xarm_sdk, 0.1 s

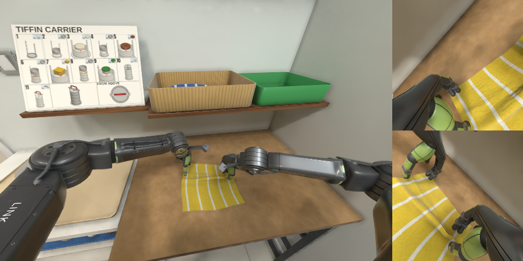R 462 -211 817, -1 0 -100, 99 14 -1, 23, tips 15 28 125, 23 66 126, 6 66 126, -10 41 63, -21 39 59. L 536 -31 802, -20 5 -98, -96 22 20, 61, tips 15 -10 124, 24 -85 125, 6 -85 125, -10 -40 66, -22 -39 59. Base. Head -9 34. Camera 108 -15 1318, 82 -12 -57, -15 -99 0
right.set_servo_cartesian([461.5, -211.0, 816.8, -179.2, 0.2, 97.8])
right.set_gripper_position(207)
right.move_thumb(14.6, 27.9, 124.7)
right.move_index(23.4, 66.2, 125.6)
right.move_middle(6.2, 66.4, 125.7)
right.move_ring(-9.9, 41.0, 62.6)
right.move_little(-20.9, 39.1, 58.7)
left.set_servo_cartesian([536.2, -31.3, 802.4, 168.4, 0.3, -102.8])
left.set_gripper_position(537)
left.move_thumb(14.7, -9.5, 124.2)
left.move_index(23.6, -85.2, 125.0)
left.move_middle(6.1, -85.2, 125.0)
left.move_ring(-9.8, -40.4, 66.0)
left.move_little(-21.6, -38.9, 59.4)
base.move(0.0, 0.0, 0.0)
head.move(-8.6, 34.5)

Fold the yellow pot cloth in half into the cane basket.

right.set_servo_cartesian([468.7, -212.0, 823.8, -176.2, 0.2, 100.3])
right.set_gripper_position(280)
right.move_thumb(14.8, 23.5, 124.6)
right.move_index(23.4, 70.5, 125.5)
right.move_middle(6.2, 70.6, 125.6)
right.move_ring(-9.9, 40.9, 64.2)
right.move_little(-20.5, 39.2, 59.4)
left.set_servo_cartesian([536.4, -30.5, 798.5, 167.8, 0.4, -102.8])
left.set_gripper_position(576)
left.move_thumb(14.8, -10.2, 124.2)
left.move_index(24.7, -92.4, 125.3)
left.move_middle(6.1, -86.9, 125.4)
left.move_ring(-9.8, -40.5, 65.2)
left.move_little(-20.6, -38.9, 59.2)
base.move(-0.1, 0.0, 0.0)
